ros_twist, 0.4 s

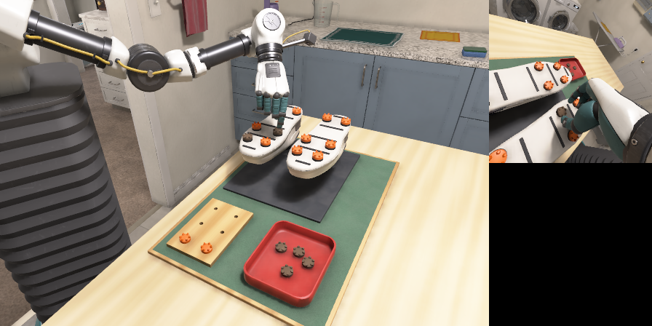R 561 -362 1040, 0 0 -100, -39 -92 0, 18, tips 15 24 124, 16 70 125, 6 43 74, -10 40 66, -21 39 59. Base. Camera 151 -1042 1445, 35 75 -56, 90 -44 -4

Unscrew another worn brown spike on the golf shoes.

twist: {linear: {x: -0.003, y: 0.000, z: -0.045}, angular: {x: 0.00, y: 0.00, z: 0.00}}
gripper: {position: 0.018}
thumb: {thumb_x: 0.000, thumb_y: 0.000, thumb_z: 0.000}
index: {index_x: 0.000, index_y: 0.000, index_z: 0.000}
middle: {middle_x: 0.000, middle_y: 0.000, middle_z: 0.000}
ring: {ring_x: 0.000, ring_y: 0.000, ring_z: 0.000}
little: {little_x: 0.000, little_y: 0.000, little_z: 0.000}
cmd_vel: {linear: {x: 0.000, y: 0.000}, angular: {z: 0.000}}
